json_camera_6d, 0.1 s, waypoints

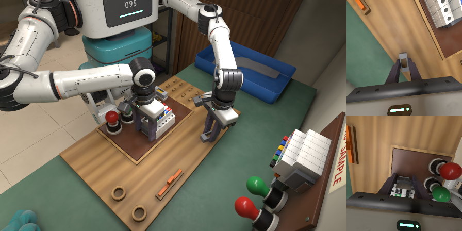R -101 60 702, -8 67 74, -77 -51 38, 57. L 137 74 736, -8 67 74, -44 -69 58, 28. Base. Camera 613, 8 -67 -74
{"right": {"position": [-0.101, 0.060, 0.702], "rotation": [-0.630, 0.541, -0.558, -0.773, -0.507, 0.381], "gripper": 0.057}, "left": {"position": [0.137, 0.074, 0.736], "rotation": [-0.894, 0.281, -0.348, -0.441, -0.686, 0.579], "gripper": 0.028}, "base": [0.000, 0.000, 0.000]}

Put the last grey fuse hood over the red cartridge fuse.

{"right": {"position": [-0.101, 0.060, 0.702], "rotation": [-0.629, 0.540, -0.559, -0.773, -0.507, 0.380], "gripper": 0.057}, "left": {"position": [0.136, 0.074, 0.736], "rotation": [-0.894, 0.279, -0.351, -0.442, -0.683, 0.582], "gripper": 0.000}, "base": [0.000, 0.000, 0.000]}
